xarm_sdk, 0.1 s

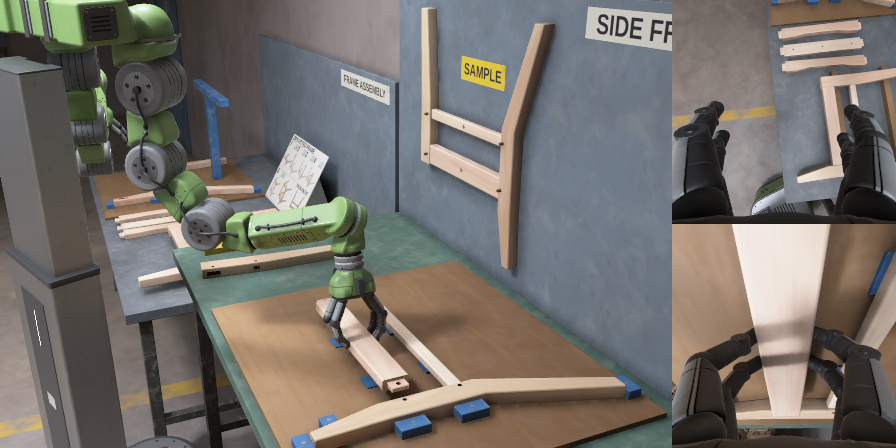R 285 -587 878, -7 -20 -98, 95 -32 0, 49, tips 18 -31 146, 18 33 146, -18 33 146, -18 -31 146. L 329 688 1064, 22 43 -88, 89 -46 0, 126, tips 18 74 147, 18 -74 147, -18 -74 147, -18 74 147. Base. Camera -618 -1588 1646, 61 71 -36, 75 -66 -3
right.set_servo_cartesian([284.9, -586.9, 878.4, -179.8, 12.3, 71.2])
right.set_gripper_position(328)
right.move_thumb(18.1, -31.4, 145.6)
right.move_index(18.4, 33.3, 146.1)
right.move_middle(-18.4, 33.3, 146.0)
right.move_ring(-18.4, -31.5, 145.9)
left.set_servo_cartesian([328.9, 687.6, 1063.6, -179.7, -28.8, 62.5])
left.set_gripper_position(850)
left.move_thumb(18.4, 74.0, 146.6)
left.move_index(18.4, -74.1, 146.5)
left.move_middle(-18.4, -74.1, 146.5)
left.move_ring(-18.4, 74.1, 146.5)
base.move(0.0, 0.0, 0.0)

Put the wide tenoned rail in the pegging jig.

right.set_servo_cartesian([284.3, -589.8, 856.9, -180.1, 12.4, 70.6])
right.set_gripper_position(228)
right.move_thumb(18.8, 5.2, 129.0)
right.move_index(17.4, -20.7, 117.1)
right.move_middle(-18.4, -20.2, 117.4)
right.move_ring(-19.4, 19.5, 117.9)
left.set_servo_cartesian([328.7, 687.9, 1063.5, -179.8, -28.8, 62.6])
